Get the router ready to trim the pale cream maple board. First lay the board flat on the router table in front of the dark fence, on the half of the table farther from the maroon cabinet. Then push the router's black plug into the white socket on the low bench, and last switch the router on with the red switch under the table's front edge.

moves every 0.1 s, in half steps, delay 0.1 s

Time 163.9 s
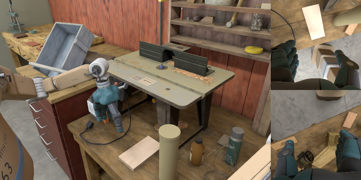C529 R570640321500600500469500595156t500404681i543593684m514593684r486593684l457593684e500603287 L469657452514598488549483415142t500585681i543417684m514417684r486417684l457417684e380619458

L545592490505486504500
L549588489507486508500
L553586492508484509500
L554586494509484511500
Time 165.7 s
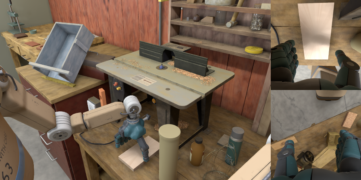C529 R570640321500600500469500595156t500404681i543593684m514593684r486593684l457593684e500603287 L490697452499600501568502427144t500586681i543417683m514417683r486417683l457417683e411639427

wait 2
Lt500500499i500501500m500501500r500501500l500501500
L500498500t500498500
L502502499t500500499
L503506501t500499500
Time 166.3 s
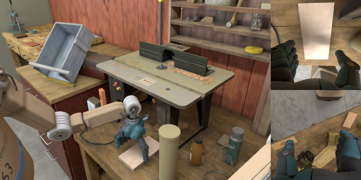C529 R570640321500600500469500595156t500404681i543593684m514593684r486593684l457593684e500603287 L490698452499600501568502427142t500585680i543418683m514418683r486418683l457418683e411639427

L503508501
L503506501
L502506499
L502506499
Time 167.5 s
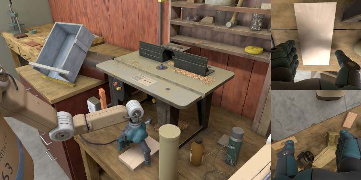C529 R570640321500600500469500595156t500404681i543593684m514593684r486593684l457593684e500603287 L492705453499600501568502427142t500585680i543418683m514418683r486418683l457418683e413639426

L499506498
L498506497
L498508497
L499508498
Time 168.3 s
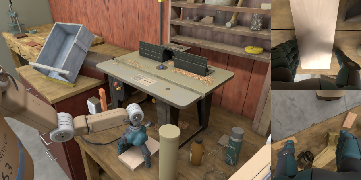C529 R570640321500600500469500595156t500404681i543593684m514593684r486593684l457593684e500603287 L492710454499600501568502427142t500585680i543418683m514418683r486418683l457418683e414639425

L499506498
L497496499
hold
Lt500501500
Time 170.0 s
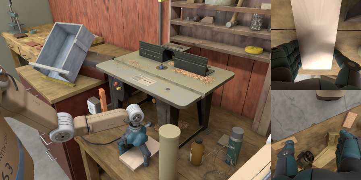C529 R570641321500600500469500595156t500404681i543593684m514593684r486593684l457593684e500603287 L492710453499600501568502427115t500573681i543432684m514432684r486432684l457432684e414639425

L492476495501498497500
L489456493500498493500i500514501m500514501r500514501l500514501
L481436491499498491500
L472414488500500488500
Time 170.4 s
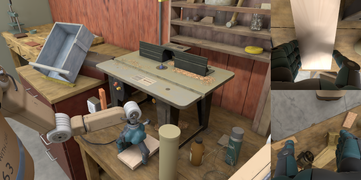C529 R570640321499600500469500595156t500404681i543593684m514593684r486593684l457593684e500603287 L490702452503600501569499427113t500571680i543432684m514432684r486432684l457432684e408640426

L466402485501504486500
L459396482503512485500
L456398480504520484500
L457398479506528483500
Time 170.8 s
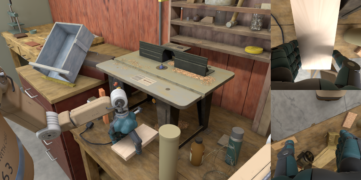C529 R570640321499600500469500595156t500404681i543593684m514593684r486593684l457593684e500603287 L482681449515599503562493422113t500571680i543432684m514432684r486432684l457432684e393640432

L461398477507534484500
L468396470508538486500
L475394466511542487500
L482394466513544487500
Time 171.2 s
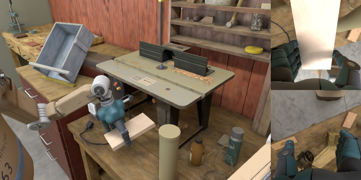C529 R570640321499600500469500595156t500404681i543593684m514593684r486593684l457593684e500602287 L474659443527596504537494407113t500571680i543432684m514432684r486432684l457432684e383633443

L490392467513546487500
L502392471515548486500
L512392477516548488500
L525394487517544490500
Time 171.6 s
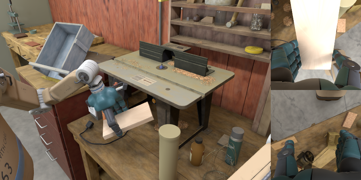C529 R570640321500600500469500595156t500404681i543593684m514593684r486593684l457593684e500602287 L474637437537593504502504400113t500571680i543432684m514432684r486432684l457432684e384620457

L538398501517540490500
L548404514514534489500
L555408523513528490500
L560414532510522489500
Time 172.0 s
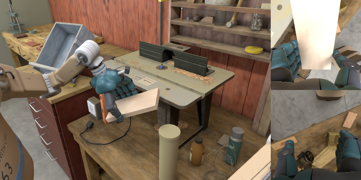C529 R570641321500600500469500595156t500404681i543593684m514593684r486593684l457593684e500603287 L485617439544590504477516404113t500571680i543432684m514432684r486432684l457432684e395606465

L564420537508518490500
L566426540505516492500
L568430544502514492500
L571434546502514492500
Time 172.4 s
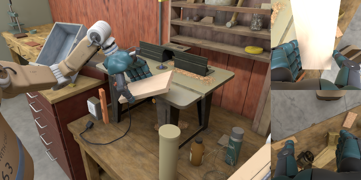C529 R570641321500600500469500595156t500404681i543593684m514593684r486593684l457593684e500603287 L500601449548588501465520409113t500571680i543432684m514432684r486432684l457432684e408597466

L572440551500514493500
L575450553498514497500
L577458556496512498500
L578470561497512499500
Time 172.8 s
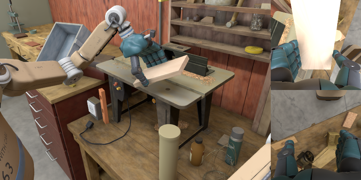C529 R570641321500600500469500595156t500404681i543593684m514593684r486593684l457593684e500603287 L517590461549587493454519413113t500571680i543432684m514432684r486432684l457432684e424590463

L574484563498512504500
L561502552499512510500
L548514541502512515500
L534520531506512518500
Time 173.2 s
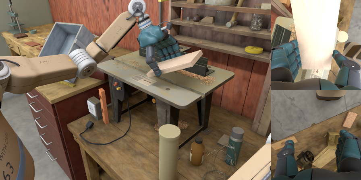C529 R570641321500600500469500595156t500404681i543593684m514593684r486593684l457593684e499603287 L531591474540590485443512418113t500571680i543432684m514432684r486432684l457432684e441578456

L519526521509512520500
L509530511512512523500
L503532505513512525500
L497532499516512523500
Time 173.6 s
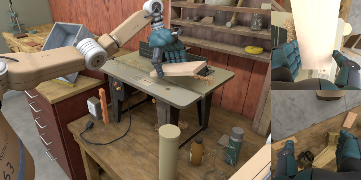C529 R570640321500600500469500595156t500404681i543593684m514593684r486593684l457593684e499603287 L535597478522597487434505425113t500571680i543432684m514432684r486432684l457432684e453563446

L492532495519510521500
L490532494521510520500
L488530491519510517500
L487526487516508511500
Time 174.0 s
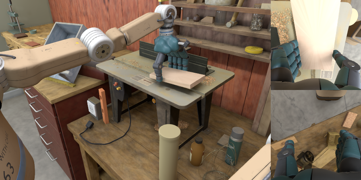C529 R570641321500600500469500595156t500404681i543593684m514593684r486593684l457593684e499603287 L536605479506600499427504432113t500571680i543432684m514432684r486432684l457432684e460553436

L487518489510504506500
L485510490e509484483
Le506478487
Le505490492
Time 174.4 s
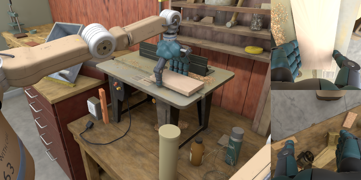C529 R570641321500600500469500595156t500404681i543593684m514593684r486593684l457593684e499603287 L536609480503600503426504433113t500571680i543432684m514432684r486432684l457432684e462550433

hold
hold
hold
L481502488e497550511
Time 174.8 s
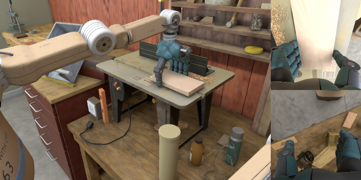C529 R570641321500600500469500595156t500404681i543593684m514593684r486593684l457593684e499603287 L536609480503600503426505433113t500571680i543432684m514432684r486432684l457432684e462548433

L481504488e497562515
L481510491
L484504489501500497500
L484502484
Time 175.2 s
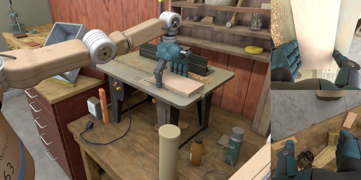C529 R570640321500600500469500595156t500404681i543593684m514593684r486593684l457593684e499603287 L536611480504600504426505433113t500571680i543432684m514432684r486432684l457432684e461559436

L484506489
L487494489
hold
hold
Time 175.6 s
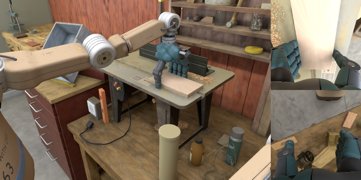C529 R570641321500600500469500595156t500404681i543593684m514593684r486593684l457593684e499603287 L535611479503600503426505433113t500571680i543432684m514432684r486432684l457432684e460561437

hold
hold
hold
L488496491t500477501i500510501m500510501r500510501l500510501
Lt500492501i500503500m500503500r500503500l500503500
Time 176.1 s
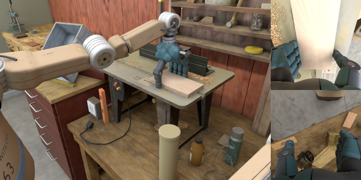C529 R570640321500600500469500595156t500404681i543593684m514593684r486593684l457593684e499603287 L536611479504600503426505433113t500571680i543432684m514432684r486432684l457432684e460561436

Lt500501500i500499500m500499500r500499500l500499500
Lt500501500i500499500m500499500r500499500l500499500
R496496498 Lt500502500i500498500m500498500r500498500l500498500
Lt500502500i500498500m500498500r500498500l500498500
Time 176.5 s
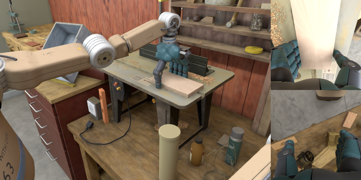C529 R570640321500600500469500595156t500404681i543593684m514593684r486593684l457593684e499603287 L536611479504600503426505433118t500574680i543430684m514430684r486430684l457430684e461561436

Lt500506500i500494500m500494500r500494500l500495500
Lt500508500i500493500m500493500r500493500l500494500
L485498490t500506500
Lt500503500i500497500m500497500r500497500l500497500
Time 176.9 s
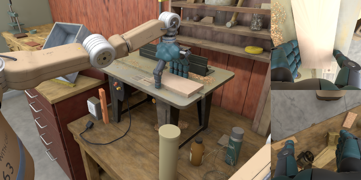C529 R570640321500600500469500595156t500404681i543593684m514593684r486593684l457593684e499603287 L536611479504600504426505433129t500580680i543424684m514424684r486424684l457424684e460561437

hold
hold
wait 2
L490490492504500495500
L489482490508500490500
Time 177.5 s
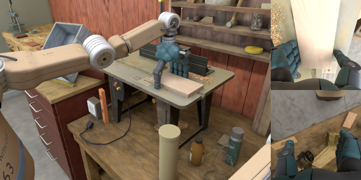C529 R570640321500600500469500595156t500404681i543593684m514593684r486593684l457593684e499603287 L536610479505600505426507434131t500580680i543423684m514423684r486423684l457423684e460564437

L488474491512500486500
L488466491515498482500
L487458489514496476500
L484452489511496468500
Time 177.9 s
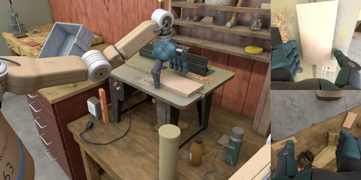C529 R570640321499600500469500595156t500404681i543593684m514593684r486593684l457593684e499603287 L534604478519597516429525434131t500580680i543423684m514423684r486423684l457423684e452581443

L472450488505492465500t500494500i500504500m500504500r500504500l500504500
L457456486495484461500t500489500i500510500m500510500r500510500l500510500
L440464484488478460500t500488500i500511500m500511500r500511500l500511500
L421474484485474463500t500488500i500511500m500511500r500511500l500511500
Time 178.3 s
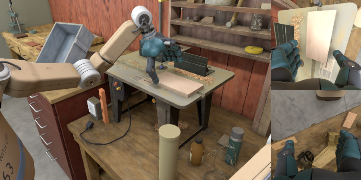C529 R570640321499600500469500595156t500404681i543593684m514593684r486593684l457593684e500603287 L526595475544588520446543428117t500573680i543431684m514431684r486431684l457431684e435593455

L406486483486470469500t500488500i500511500m500511500r500511500l500511500
L398502484490466478500t500488500i500511500m500511500r500511500l500511500
L398512484493466488500t500488500i500511500m500511500r500511500l500511500
L398522484496466493500t500488500i500511500m500511500r500511500l500511500
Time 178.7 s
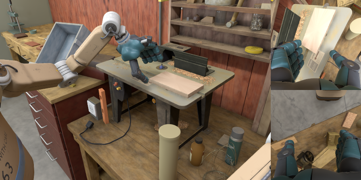C529 R570640321499600500469500595156t500404681i543593684m514593684r486593684l457593684e500603287 L505596472553580527474546415093t500561680i543443684m514443684r486443684l457443684e407595468

L400530487498466497500t500488500i500512500m500512500r500512500l500512500
L400536492500466500500t500488500i500512500m500512500r500512500l500512500
L403540497501466502500t500488500i500511500m500511500r500511500l500511500
L405544500501464502500t500494500i500502500m500502500r500502500l500502500
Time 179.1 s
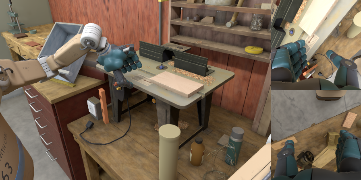C529 R570640321499600500469500595156t500404681i543593684m514593684r486593684l457593684e500602287 L484604471546579540497547412068t500550680i543456684m514456684r486456684l457456684e385590472

L408550506499464503500t500499500i500502500m500502500r500502500l500502500
L412554512498466504500t500496500i500503500m500503500r500503500l500503500
L417560517498466504500t500491499i500505499m500505499r500505499l500505499
L423564522495468503500t500498500i500502500m500502500r500502500l500502500
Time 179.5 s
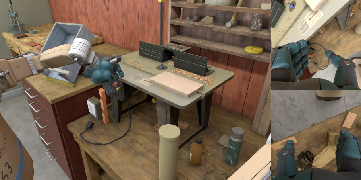C529 R570640321499600500469500595156t500404681i543593684m514593684r486593684l457593684e500602287 L465617473534580550520546414060t500545680i543459684m514459684r486459684l457459684e370586473

L426566528494468501500t500496500i500502500m500502500r500502500l500502500
L430566532494468501500t500500501i500499500m500499500r500499500l500499500
L433570532493470500500
L437572535493472500500
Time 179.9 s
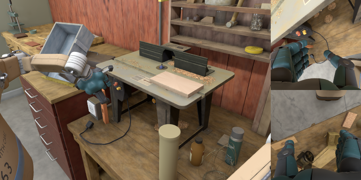C529 R570640321500600500469500595156t500404681i543593684m514593684r486593684l457593684e500602287 L451634480521582553540542419057t500543681i543460684m514460684r486460684l457460684e358582471

L439572538492474498500
L442572539491474496500
L442572539492476495500t500500499i500501500m500501500r500501500l500501500
L443574541492478495500
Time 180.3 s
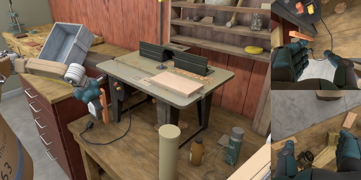C529 R570640321500600500469500595156t500404681i543593684m514593684r486593684l457593684e500602287 L439651490513585550557535426057t500543681i543460683m514460683r486460683l457460683e348581468

L444572542493478492500
L443570545493478492500
L445570544492480491500
L446572546491482489500
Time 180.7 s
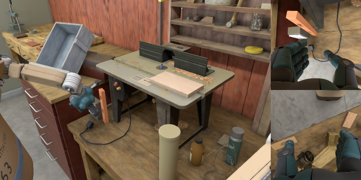C529 R570640321500600500469500595156t500404681i543593684m514593684r486593684l457593684e500602287 L427669500510588547570527434057t500543680i543460684m514460684r486460684l457460684e341584464

L449574547492484486500
L455576545492488486500
L463574540492494486500
L472570531494500485500
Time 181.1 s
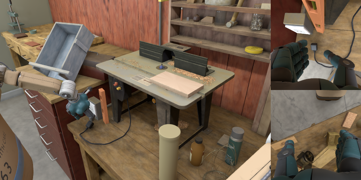C529 R570640321500600500469500595156t500404681i543593684m514593684r486593684l457593684e500602287 L418686511515590541578515440057t500543680i543460684m514460684r486460684l457460684e336592459

L482556520495504487500
L490536511497504490500
L498518504500504496500
L500506500
